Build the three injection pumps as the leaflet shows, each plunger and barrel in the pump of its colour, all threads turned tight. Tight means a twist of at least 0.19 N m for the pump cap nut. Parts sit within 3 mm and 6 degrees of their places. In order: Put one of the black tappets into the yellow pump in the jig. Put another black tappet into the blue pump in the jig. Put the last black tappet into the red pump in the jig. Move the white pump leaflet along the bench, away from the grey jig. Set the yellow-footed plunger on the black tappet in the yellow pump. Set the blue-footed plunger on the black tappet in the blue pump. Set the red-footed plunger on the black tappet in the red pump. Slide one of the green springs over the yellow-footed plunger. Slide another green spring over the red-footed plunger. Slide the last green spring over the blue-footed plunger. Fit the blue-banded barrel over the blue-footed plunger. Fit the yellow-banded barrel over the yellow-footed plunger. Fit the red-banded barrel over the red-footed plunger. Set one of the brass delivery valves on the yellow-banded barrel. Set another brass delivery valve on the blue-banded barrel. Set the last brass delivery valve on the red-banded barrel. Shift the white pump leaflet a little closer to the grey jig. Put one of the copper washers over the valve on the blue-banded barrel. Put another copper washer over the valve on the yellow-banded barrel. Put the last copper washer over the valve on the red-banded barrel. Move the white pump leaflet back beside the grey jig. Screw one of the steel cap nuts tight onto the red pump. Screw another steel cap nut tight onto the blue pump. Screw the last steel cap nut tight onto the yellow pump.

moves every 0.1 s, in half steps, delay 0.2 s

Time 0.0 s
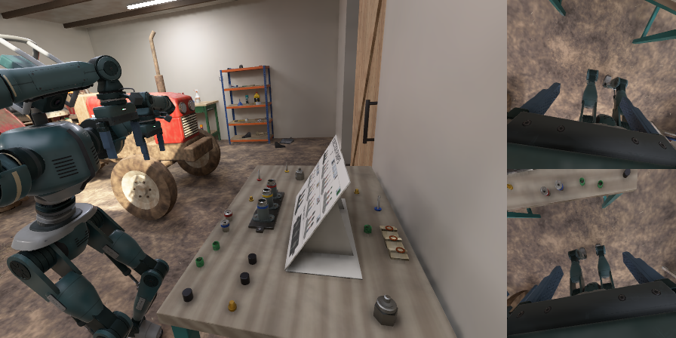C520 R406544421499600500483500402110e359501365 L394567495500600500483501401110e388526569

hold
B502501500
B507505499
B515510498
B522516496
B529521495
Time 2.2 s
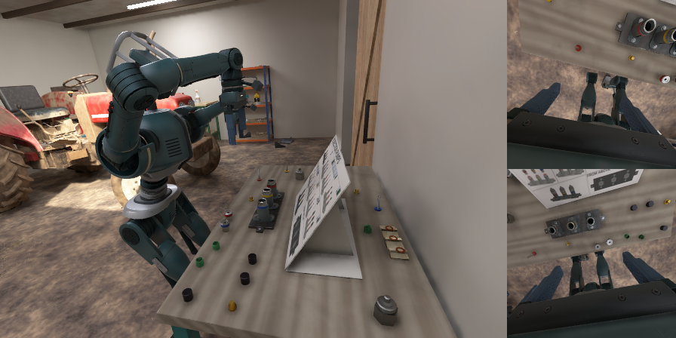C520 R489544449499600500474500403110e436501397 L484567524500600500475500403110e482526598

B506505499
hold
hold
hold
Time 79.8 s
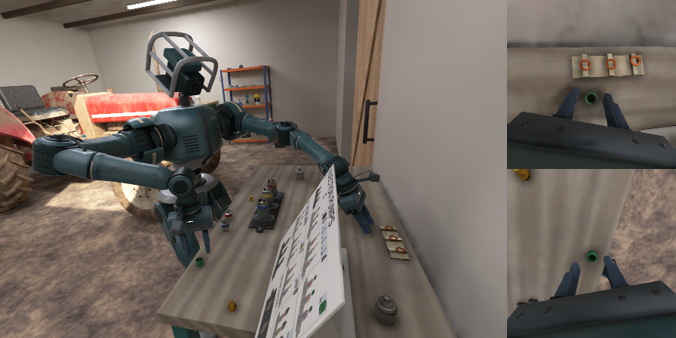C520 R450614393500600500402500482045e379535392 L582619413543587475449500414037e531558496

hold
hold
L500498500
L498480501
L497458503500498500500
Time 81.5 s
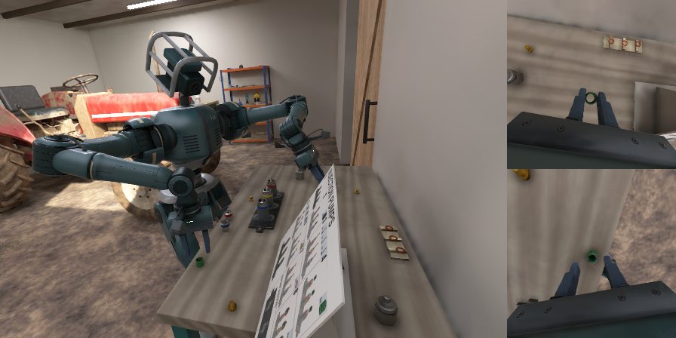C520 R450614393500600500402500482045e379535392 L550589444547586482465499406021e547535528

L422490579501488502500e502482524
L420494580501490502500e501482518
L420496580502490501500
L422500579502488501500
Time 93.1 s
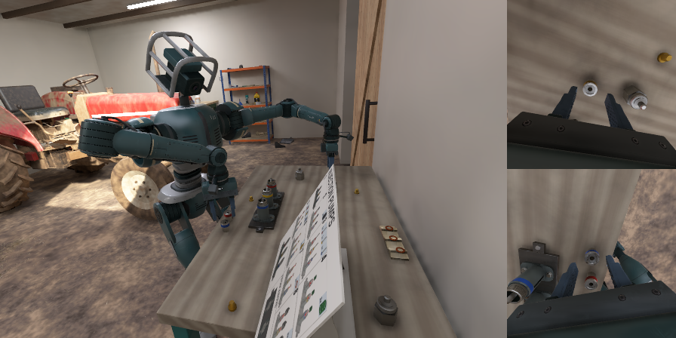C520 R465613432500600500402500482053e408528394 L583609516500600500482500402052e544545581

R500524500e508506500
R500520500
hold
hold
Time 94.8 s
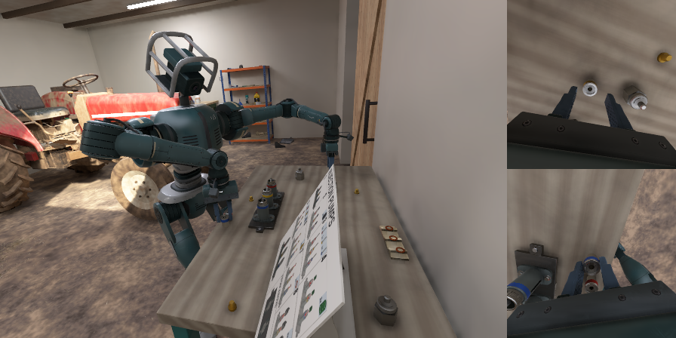C520 R466607433500600500402500483030e408526395 L583609516500600500482500402052e544545581

R554422514e533460522
R567432519e549468526
R577446522e562480529
R585460524e571488532
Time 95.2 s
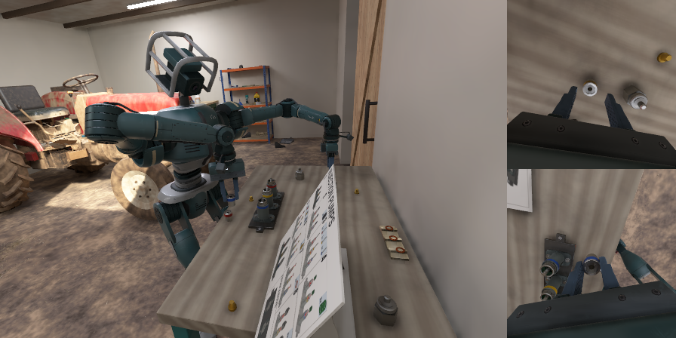C520 R479591436500600500402500483030e414518399 L583609516500600500482500402052e544545581

R587482524e574498534
R583502523e572508534
R562518516e557514526
R531532508e530516510
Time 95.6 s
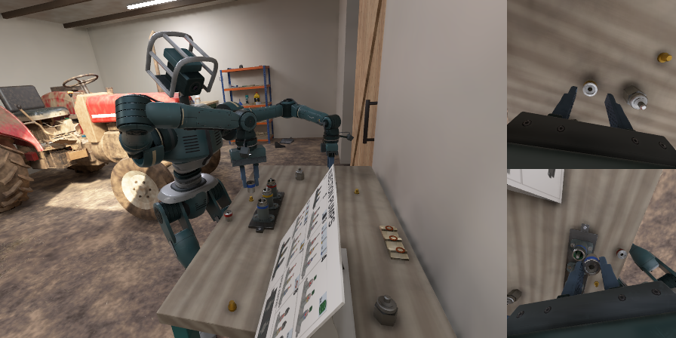C520 R495588441499600500402499483030e430517407 L583609516500600500482500402052e544545581

R508530500
hold
R500502500
hold
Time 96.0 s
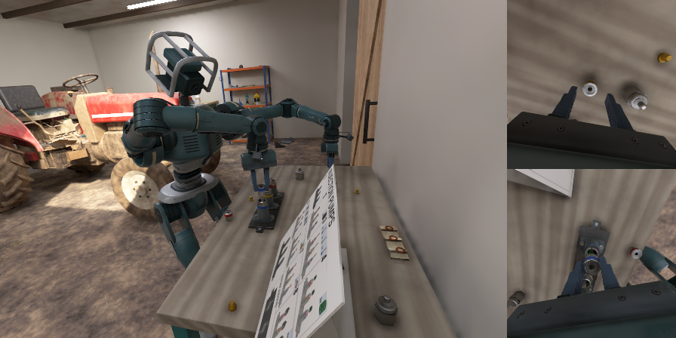C520 R499593442500600500402500483030e435520408 L583609516500600500482500402052e544545581

hold
R500502500
R500506500
R498510501
R498512501
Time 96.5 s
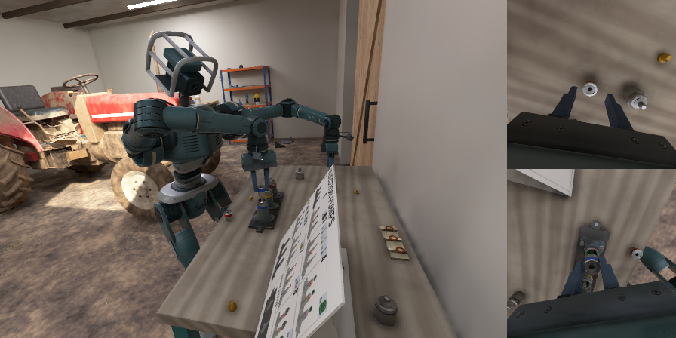C520 R499593442500600500402500483030e435520408 L583609516500600500482500402052e544545581

R499512498
R500510500
R500510500
R500512500
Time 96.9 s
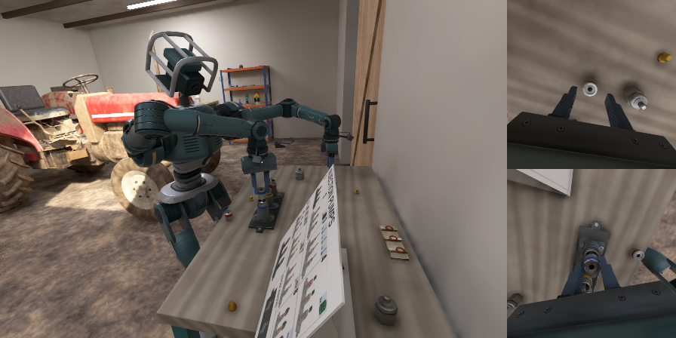C520 R499596442500600500402500483030e435521408 L583609516500600500482500402052e544545581

R500512500
R500510500
R500510500
R500510500
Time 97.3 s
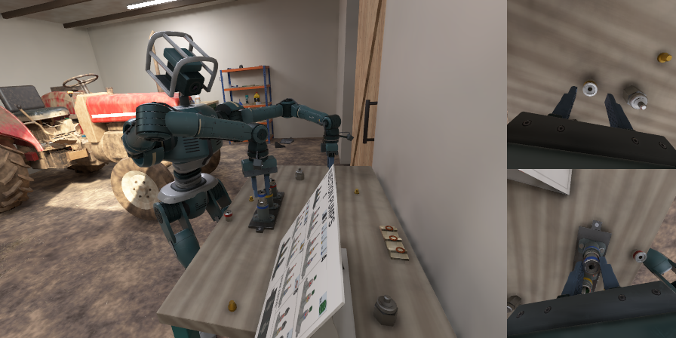C520 R499598441500600500402500483030e436523408 L583609516500600500482500402052e544545581

R500510500
R500512500
R500512500
R500510500
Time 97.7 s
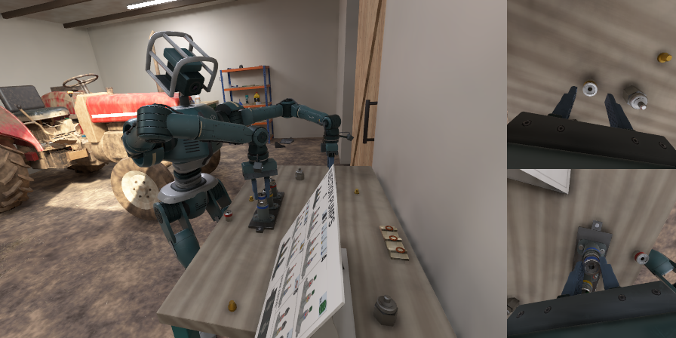C520 R499601441500600500402500483030e436524408 L583609516500600500482500402052e544545581

hold
hold
L501512502
L499524502
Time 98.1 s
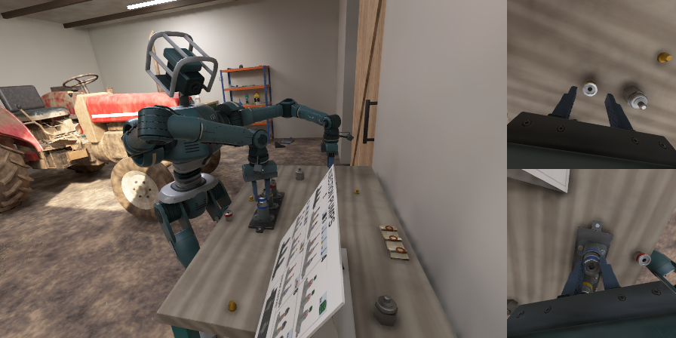C520 R499602441500600500402500482030e436525408 L583609516500600500482500402052e544545581

L499530504
L499528502
L501524502
L500520500
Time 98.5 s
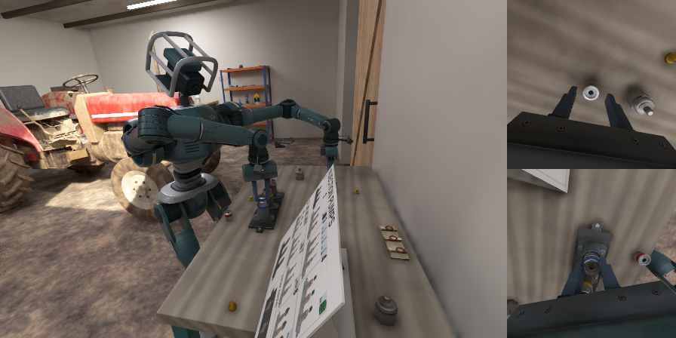C520 R499602441500600500402500483030e436525408 L583615517500600500482500402052e544546581

L500512500
hold
hold
R500502500500500500513 L500500500500500500472
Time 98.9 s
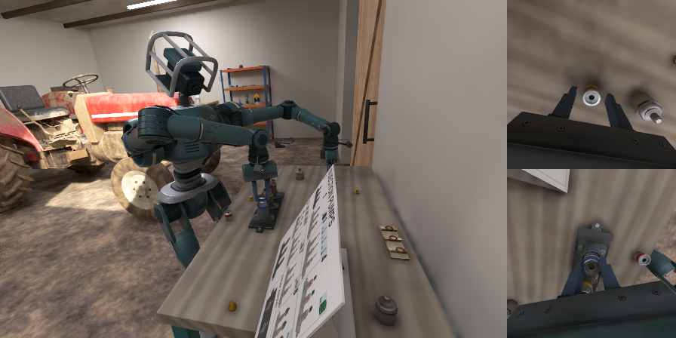C520 R499602441500600500402500483030e436525408 L583617517500600500482500402052e545547580

hold
hold
hold
hold
hold
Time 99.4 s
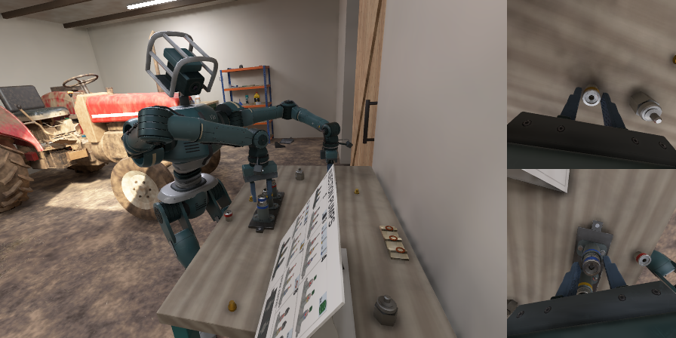C520 R499602441500600500402500483043e436525408 L583617517500600500481500402030e545547580

R500488500500500500495 L500488500
R499470498 L500470500
R494460477 L490448492
R482464443 L474428480
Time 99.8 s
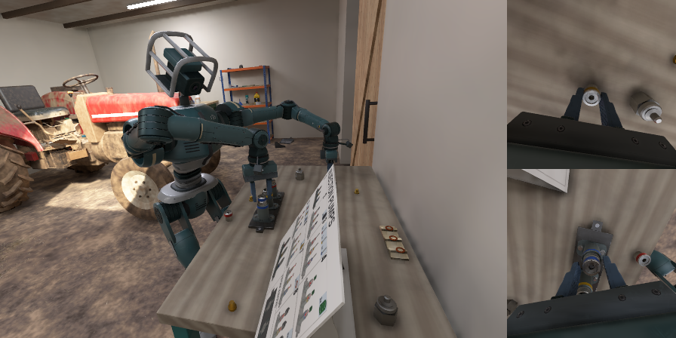C520 R499600441500600500402500483038e436523408 L583615517500600500482500402030e544546581

R474476412 L456420467
R470488398e440500469 L440428454e503476489
R471496394e443504472 L427444447e507474479
R471500394e445510474 L421454445
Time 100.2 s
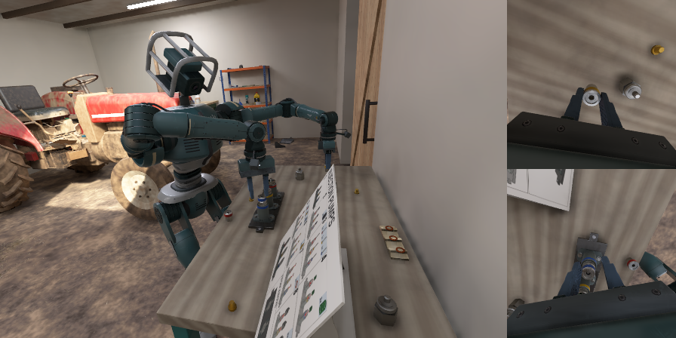C520 R495594428500600500402500483038e425522402 L576601512500600500482500402030e544543580

R471506394e452516476 L418462444
R471508394e457518481 L418468442
R471510394e462518483 L415474440
R472512398498500499500e469518486 L415478440
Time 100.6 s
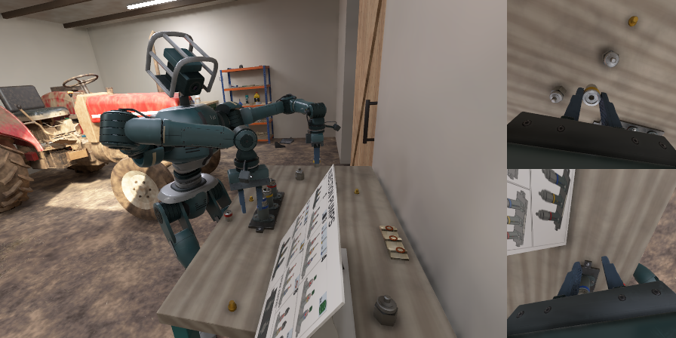C520 R488595402500600501402500483038e415526397 L557591498500600500482500402030e547538573

R472516398e474520488 L415482440
R471520396e483524490 L413486441
R472522398e490524492 L413488439
R471528400 L415490438
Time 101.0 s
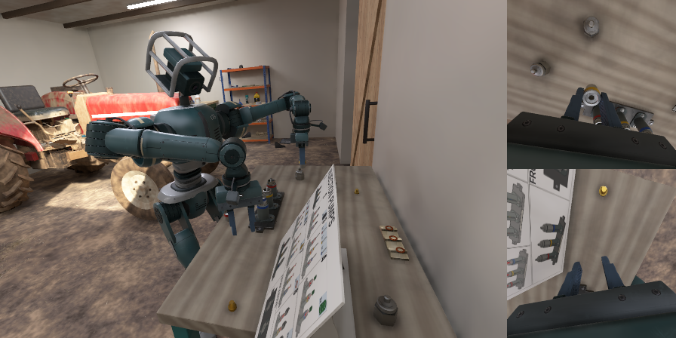C520 R483598383500600500402500483038e409530394 L541587487501600500482501402030e549533560

R472538404 L413494439
R476550413 L413496439
R484556436 L415502438
R493552467 L418510442e479486410
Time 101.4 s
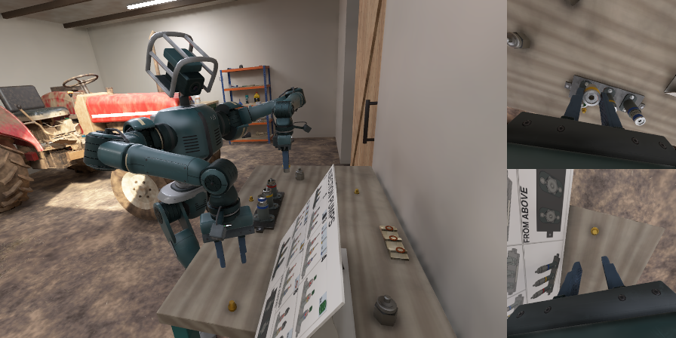C520 R476606360500600501402500483038e410538393 L520586472501600500481500402030e549528541

R500536492 L436520455e480492429
R502516499 L465530477
L487528491
L498516499
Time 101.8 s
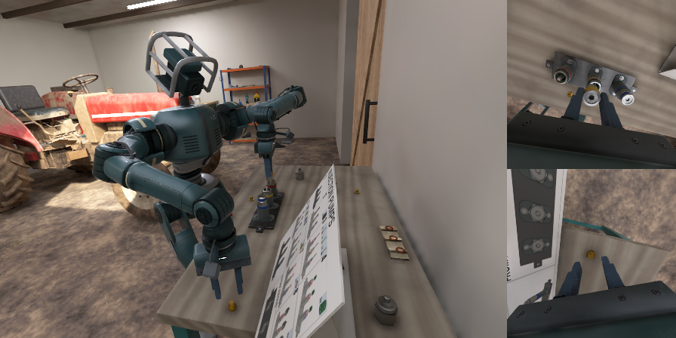C520 R475614355500600500402500483038e412542392 L507589462501600500481501402030e545527526

hold
hold
hold
hold
